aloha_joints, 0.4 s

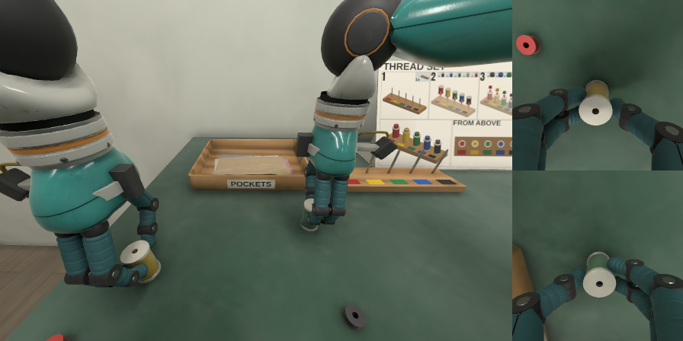R joints 77 43 -75 103 77 -82 -107, 422 -84 46, 1 1 -100, -100 -4 -1, 22, tips 0 -20 145, 12 18 147, -12 20 147. L joints 89 62 -99 129 -104 65 90, 322 167 46, 0 -1 -100, 100 4 0, 22, tips 0 20 145, 12 -20 147, -12 -19 146. Torso joints 482. Base. Head 3 32. Camera 198 5 258, 85 5 -53, 5 -100 0
[1.556, 1.083, -1.720, 2.255, -1.812, 1.133, 1.579, 0.18, 0.000, 0.020, 0.145, 0.012, -0.020, 0.147, -0.012, -0.019, 0.146, 1.349, 0.750, -1.307, 1.792, 1.343, -1.432, -1.861, 0.18, 0.000, -0.020, 0.145, 0.012, 0.018, 0.147, -0.012, 0.020, 0.147, 0.482, 0.000, 0.000, 0.000, 0.054, 0.560]

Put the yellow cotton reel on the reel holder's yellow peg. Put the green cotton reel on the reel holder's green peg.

[1.614, 1.128, -1.678, 2.277, -1.715, 1.169, 1.540, 0.06, 0.000, 0.007, 0.140, 0.012, -0.009, 0.143, -0.012, -0.010, 0.143, 1.406, 0.770, -1.283, 1.812, 1.409, -1.470, -1.852, 0.06, 0.000, -0.008, 0.141, 0.012, 0.007, 0.143, -0.012, 0.010, 0.143, 0.482, 0.000, 0.000, 0.000, 0.054, 0.560]
